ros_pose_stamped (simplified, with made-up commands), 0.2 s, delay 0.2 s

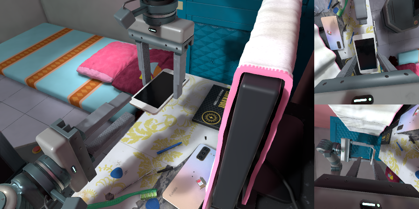R 601 119 136, 18 98 0, -1 0 -100, 44. L 626 240 115, -1 0 -100, -99 16 1, 78. Camera 823 -152 460, -35 65 -68, 90 43 -5
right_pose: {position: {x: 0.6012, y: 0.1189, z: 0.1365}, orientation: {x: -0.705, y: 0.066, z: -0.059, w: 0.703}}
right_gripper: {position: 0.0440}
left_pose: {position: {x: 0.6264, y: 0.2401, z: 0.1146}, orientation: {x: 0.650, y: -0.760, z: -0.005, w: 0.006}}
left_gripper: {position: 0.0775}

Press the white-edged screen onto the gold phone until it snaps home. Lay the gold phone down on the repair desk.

right_pose: {position: {x: 0.5973, y: 0.0949, z: 0.1365}, orientation: {x: -0.705, y: 0.066, z: -0.059, w: 0.703}}
left_pose: {position: {x: 0.6312, y: 0.2363, z: 0.0373}, orientation: {x: 0.663, y: -0.748, z: -0.004, w: 0.001}}
left_gripper: {position: 0.0715}
